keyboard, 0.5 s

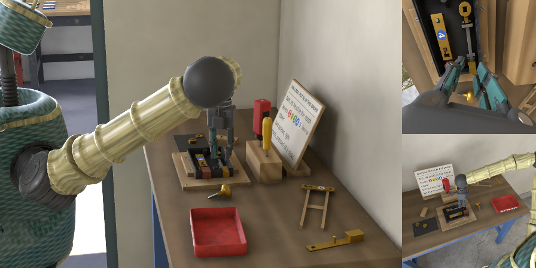R 61 759 1819, 1 100 0, 97 -1 -26, 31. Base. Camera 852, 0 36 93, 100 0 0

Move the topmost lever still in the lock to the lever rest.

> a55 f6 w53 q22
